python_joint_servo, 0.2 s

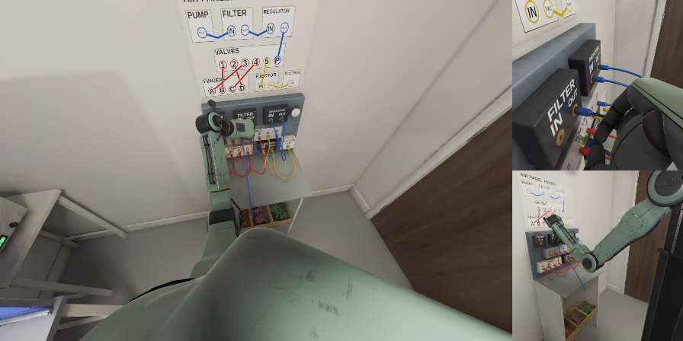R joints 54 37 91 -39 -93 90, 395 -649 1071, 32 -49 -81, -84 -55 0, 0, tips 23 42 128, 25 66 131, 8 54 75, -13 52 67. Torso joints 652. Base. Head -65 52. Camera 61 -68 1625, 26 -56 -79, -91 -42 0
arm.servo_j([0.937, 0.646, 1.591, -0.678, -1.631, 1.579])
arm.gripper.move(0.000)
arm.move_thumb(0.023, 0.042, 0.128)
arm.move_index(0.025, 0.066, 0.131)
arm.move_middle(0.008, 0.054, 0.075)
arm.move_ring(-0.013, 0.052, 0.067)
torso.move(0.652)
base.move(0.000, 0.000, 0.000)
head.move(-1.142, 0.907)

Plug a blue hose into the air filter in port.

arm.servo_j([0.937, 0.646, 1.593, -0.678, -1.631, 1.578])
arm.move_thumb(0.024, 0.049, 0.125)
arm.move_index(0.026, 0.060, 0.127)
head.move(-1.141, 0.907)
